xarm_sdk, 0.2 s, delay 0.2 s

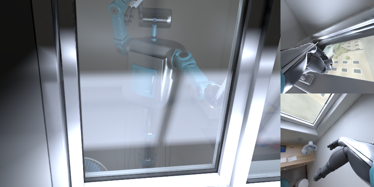R 278 60 1862, 0 -1 -100, 100 0 0, 96, tips 15 -12 123, 21 106 124, 4 106 125. L 596 668 1686, 92 39 -11, -37 72 -59, 0, tips 13 -36 124, 20 -43 121, 5 -44 121. Camera 1508 992 2120, -75 -53 -40, -59 80 4
right.set_servo_cartesian([277.5, 59.7, 1861.7, 179.9, 0.3, 90.0])
right.set_gripper_position(850)
right.move_thumb(15.0, -12.0, 123.1)
right.move_index(21.2, 105.6, 124.3)
right.move_middle(4.0, 106.3, 125.3)
left.set_servo_cartesian([595.8, 668.0, 1685.5, -100.1, 53.1, -75.2])
left.set_gripper_position(0)
left.move_thumb(13.4, -36.2, 124.1)
left.move_index(20.1, -43.3, 121.2)
left.move_middle(4.6, -43.9, 121.1)

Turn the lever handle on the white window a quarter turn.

right.set_servo_cartesian([280.2, 59.6, 1862.0, 179.9, 0.3, 90.0])
left.set_servo_cartesian([618.1, 634.0, 1728.7, -88.2, 35.7, -67.0])
left.move_thumb(16.9, -57.6, 116.1)
left.move_index(20.4, -43.1, 120.3)
left.move_middle(4.5, -46.0, 122.2)
